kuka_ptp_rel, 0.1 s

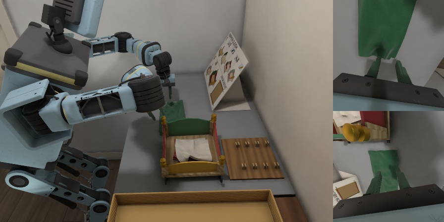R joints 133 17 -110 120 -111 78 18, 453 -36 848, 40 -3 -92, -92 1 -40, 38. L joints 112 36 -90 98 83 -86 -41, 525 168 809, 0 0 -100, -98 22 0, 40. Torso joints 353. Base. Camera 351 -964 1527, 12 81 -58, 98 -20 -7

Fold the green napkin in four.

R: PTP_REL {A1 0.21, A2 0.31, A3 0.73, A4 -1.24, A5 1.93, A6 -1.19, A7 -5.02}
R: GRIP(39.9)
L: PTP_REL {A1 0.45, A2 0.18, A3 0.34, A4 0.04, A5 0.46, A6 -0.53, A7 -0.19}
